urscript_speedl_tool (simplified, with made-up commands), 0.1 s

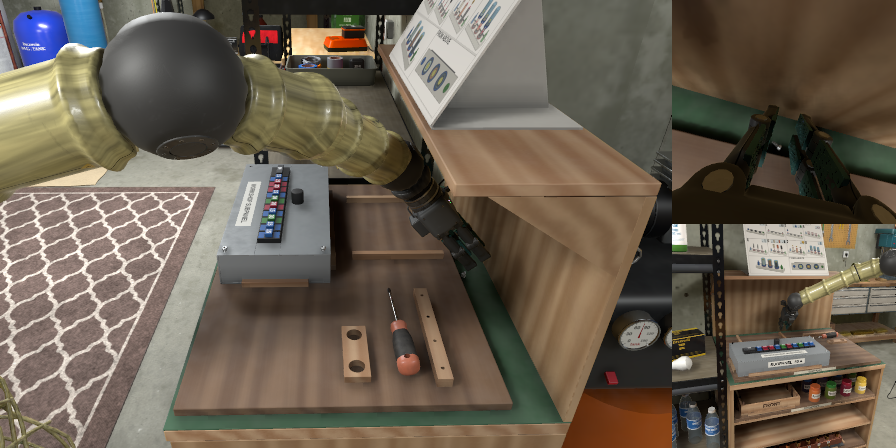R 258 502 765, 65 76 1, 3 -1 -100, 26. Camera 558, 0 50 86, 100 -1 0

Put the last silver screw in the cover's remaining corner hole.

speedl(in_tool([-0.039, -0.003, 0.053, 0.00, 0.00, 0.00]), a=5)
rq_move(196)
